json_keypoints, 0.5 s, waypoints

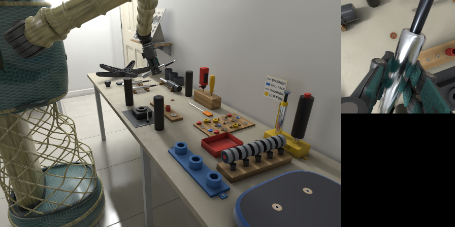R 693 -29 203, 26 -14 -95, -50 -87 -1, 26. Base. Camera 225 -1370 561, 35 84 -42, 92 -39 0
{"arm": {"points": [661.2, -11.8, 317.2, 704.0, -8.7, 202.8, 681.0, -48.9, 202.5]}, "base": [0.0, 0.0, 0.000]}

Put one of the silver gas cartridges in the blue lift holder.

{"arm": {"points": [652.3, -170.4, 308.2, 700.7, -226.2, 213.1, 683.9, -237.4, 213.3]}}
